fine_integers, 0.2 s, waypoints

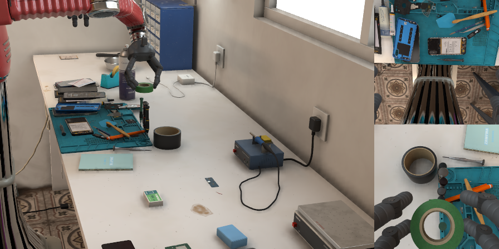R 551 -134 171, -1 -58 -82, -100 1 0, 52, tips 18 -34 147, 18 34 146, -18 36 147, -18 -35 147. L 349 -10 372, 0 0 -100, 0 -100 0, 126, tips 18 74 147, 18 -74 147, -18 -74 147, -18 74 147. Camera 96 -2028 735, 29 89 -34, 95 -30 3
55085,-13397,17070,18626,-18741,5892,5194,1842,-3392,14675,1842,3402,14636,-1842,3556,14661,-1842,-3533,14655,34878,-989,37249,31415,1,-22,12610,1842,7400,14657,1842,-7403,14656,-1842,-7404,14656,-1842,7407,14654

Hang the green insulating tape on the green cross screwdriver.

55287,-12621,17010,18717,-18662,5910,5239,1842,-3409,14677,1842,3437,14641,-1842,2054,14361,-1842,-2037,14363,34919,-1042,37244,31416,1,-17,12610,1842,7400,14657,1842,-7403,14656,-1842,-7404,14656,-1842,7407,14654
